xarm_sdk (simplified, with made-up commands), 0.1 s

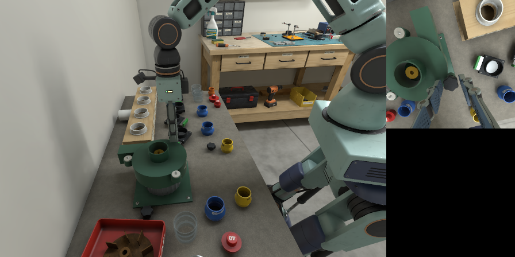R 529 68 144, 0 1 -100, 31 -95 -1, 40. Base. Camera 356 551 505, 18 -80 -57, -98 -21 -2
arm.set_servo_cartesian([529.0, 67.6, 144.4, -179.7, 0.0, 18.1])
arm.set_gripper_position(247)
base.move(0.0, 0.0, 0.0)

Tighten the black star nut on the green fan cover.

arm.set_servo_cartesian([529.0, 67.7, 144.6, -179.7, 0.0, 17.6])
arm.set_gripper_position(1)
base.move(0.0, -0.1, 0.0)
